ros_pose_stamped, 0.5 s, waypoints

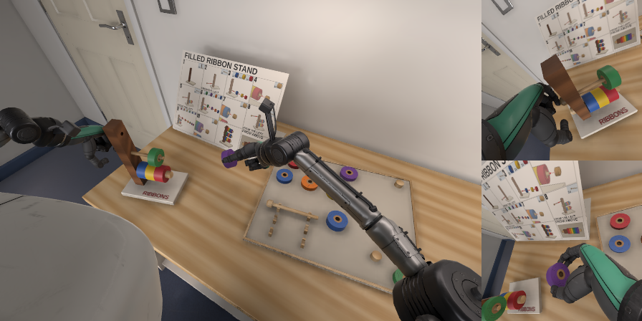R 623 -17 126, -5 88 -47, 80 -24 -54, 44, tips 15 17 124, 24 76 125, 6 76 125, -10 42 56, -22 42 51. L 560 318 137, -1 -18 -98, -100 5 0, 19, tips 17 -23 106, 17 -70 107, 7 -44 74, -10 -40 66, -21 -39 59. Base. Camera 178 -152 601, 67 17 -72, 20 -98 -4
right_pose: {position: {x: 0.6227, y: -0.0166, z: 0.1259}, orientation: {x: -0.760, y: -0.399, z: -0.213, w: 0.468}}
right_gripper: {position: 0.0445}
right_thumb: {thumb_x: 0.0147, thumb_y: 0.0166, thumb_z: 0.1243}
right_index: {index_x: 0.0236, index_y: 0.0762, index_z: 0.1251}
right_middle: {middle_x: 0.0059, middle_y: 0.0760, middle_z: 0.1253}
right_ring: {ring_x: -0.0105, ring_y: 0.0419, ring_z: 0.0562}
right_little: {little_x: -0.0220, little_y: 0.0416, little_z: 0.0514}
left_pose: {position: {x: 0.5599, y: 0.3181, z: 0.1371}, orientation: {x: 0.687, y: -0.721, z: 0.063, w: 0.064}}
left_gripper: {position: 0.0187}
left_thumb: {thumb_x: 0.0170, thumb_y: -0.0233, thumb_z: 0.1064}
left_index: {index_x: 0.0169, index_y: -0.0705, index_z: 0.1071}
left_middle: {middle_x: 0.0066, middle_y: -0.0436, middle_z: 0.0745}
left_ring: {ring_x: -0.0100, ring_y: -0.0405, ring_z: 0.0661}
left_little: {little_x: -0.0211, little_y: -0.0390, little_z: 0.0595}
base: {forward: 0.0000, left: 0.0000, turn_left: 0.000}

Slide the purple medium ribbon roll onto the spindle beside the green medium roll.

right_pose: {position: {x: 0.5863, y: 0.0855, z: 0.1411}, orientation: {x: -0.691, y: -0.298, z: -0.271, w: 0.600}}
right_gripper: {position: 0.0305}
right_thumb: {thumb_x: 0.0160, thumb_y: 0.0346, thumb_z: 0.1213}
right_index: {index_x: 0.0227, index_y: 0.0671, index_z: 0.1236}
right_middle: {middle_x: 0.0055, middle_y: 0.0671, middle_z: 0.1233}
right_ring: {ring_x: -0.0107, ring_y: 0.0421, ring_z: 0.0560}
right_little: {little_x: -0.0212, little_y: 0.0408, little_z: 0.0521}
left_pose: {position: {x: 0.5599, y: 0.3180, z: 0.1372}, orientation: {x: 0.690, y: -0.719, z: 0.059, w: 0.061}}
left_gripper: {position: 0.0194}
left_thumb: {thumb_x: 0.0171, thumb_y: -0.0226, thumb_z: 0.1061}
left_index: {index_x: 0.0176, index_y: -0.0706, index_z: 0.1079}
left_middle: {middle_x: 0.0066, middle_y: -0.0439, middle_z: 0.0732}
left_ring: {ring_x: -0.0100, ring_y: -0.0407, ring_z: 0.0656}
left_little: {little_x: -0.0208, little_y: -0.0389, little_z: 0.0595}
base: {forward: 0.0001, left: 0.0001, turn_left: 0.000}
